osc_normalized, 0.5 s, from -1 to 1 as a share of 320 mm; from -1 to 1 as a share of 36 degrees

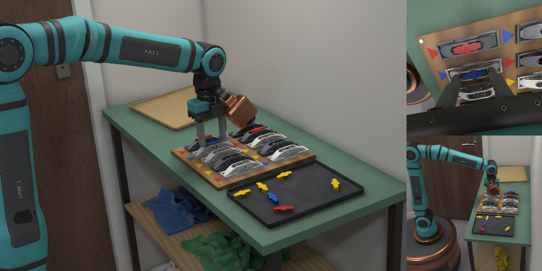R 621 134 50, 0 0 -100, 100 5 0, 53. Camera -30 -1305 761, 36 84 -40, 90 -43 -9

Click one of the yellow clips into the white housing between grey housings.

[0.094, -0.260, 0.059, 0.002, 0.004, 0.034, 0.04]
